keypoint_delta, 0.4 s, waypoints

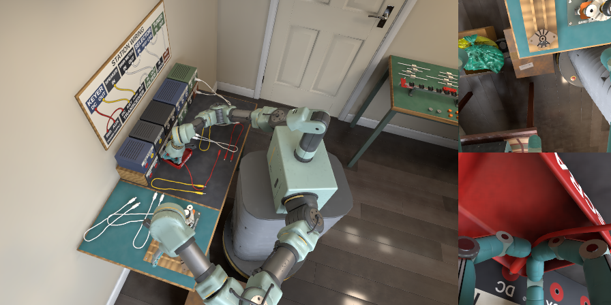R -230 1170 744, -31 95 9, -24 2 -97, 2, tips 0 -13 133, 4 3 132, -8 5 131. L -112 880 225, 0 100 0, -6 0 100, 142, tips 0 82 147, 71 -41 147, -71 -41 147. Base. Camera 1190, 4 83 56, 100 -5 0

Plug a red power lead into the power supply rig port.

R491504499500500497502500505t500504498i495496497m503498499 L500500500500500500500500500 B500500500
